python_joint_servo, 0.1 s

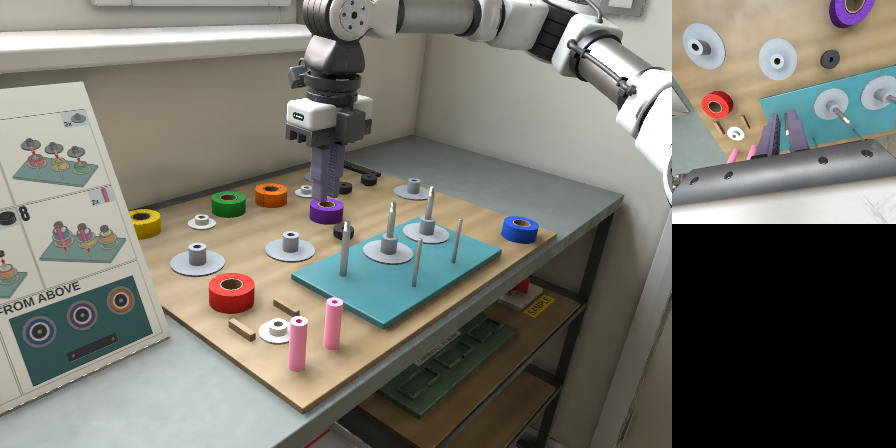R joints 40 105 -83 113 106 -90 76, 658 143 129, 0 0 -100, -2 -100 0, 13. Torso joints 563. Base. Camera 185 676 404, 59 -70 -41, -74 -67 7
arm.servo_j([0.691, 1.836, -1.453, 1.974, 1.859, -1.575, 1.321])
arm.gripper.move(0.013)
torso.move(0.563)
base.move(0.000, 0.000, 0.000)

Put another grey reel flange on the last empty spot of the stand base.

arm.servo_j([0.666, 1.802, -1.498, 1.911, 1.812, -1.564, 1.274])
arm.gripper.move(0.040)
